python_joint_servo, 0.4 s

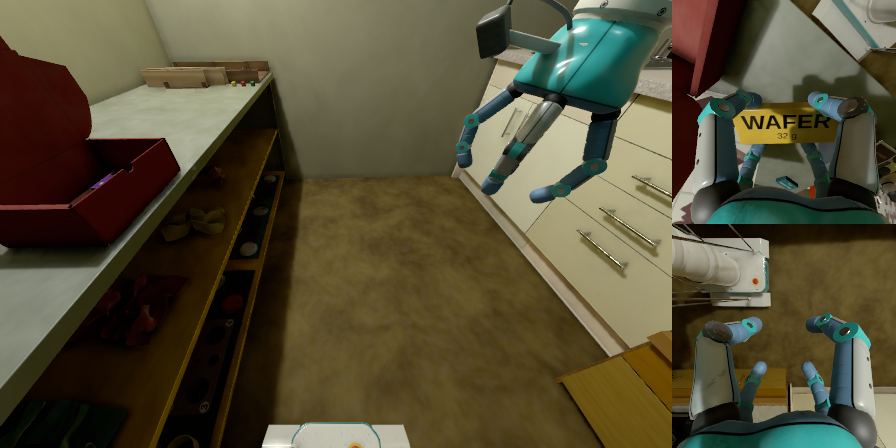R joints 88 63 -94 120 -85 60 -64, 380 -186 138, -3 18 -98, 71 -69 -15, 66, tips 0 -40 123, 39 0 123, 0 40 123, -40 0 123. L joints 51 103 -68 135 -95 73 -52, 280 433 137, -4 10 -99, -16 -98 -10, 69, tips 0 42 123, 40 0 123, 0 -40 123, -38 0 123. Torso joints 469. Base. Head 0 43. Camera 159 0 268, 73 0 -68, 0 -100 0
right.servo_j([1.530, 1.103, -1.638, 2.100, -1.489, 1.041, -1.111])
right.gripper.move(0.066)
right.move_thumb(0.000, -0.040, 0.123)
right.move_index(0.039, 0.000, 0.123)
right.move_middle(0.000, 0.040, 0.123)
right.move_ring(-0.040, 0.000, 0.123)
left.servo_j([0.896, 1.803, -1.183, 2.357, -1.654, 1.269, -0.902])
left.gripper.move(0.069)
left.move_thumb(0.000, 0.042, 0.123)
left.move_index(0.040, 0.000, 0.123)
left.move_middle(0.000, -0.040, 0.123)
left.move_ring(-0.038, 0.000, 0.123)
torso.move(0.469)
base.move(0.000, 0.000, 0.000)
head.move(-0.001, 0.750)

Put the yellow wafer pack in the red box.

right.servo_j([1.530, 1.102, -1.638, 2.099, -1.489, 1.041, -1.112])
right.move_middle(0.000, 0.039, 0.123)
left.servo_j([1.045, 1.516, -1.219, 2.092, -1.671, 1.409, -1.180])
left.gripper.move(0.054)
left.move_thumb(0.000, 0.037, 0.123)
left.move_index(0.031, -0.002, 0.122)
left.move_middle(0.001, -0.031, 0.122)
left.move_ring(-0.031, -0.002, 0.122)
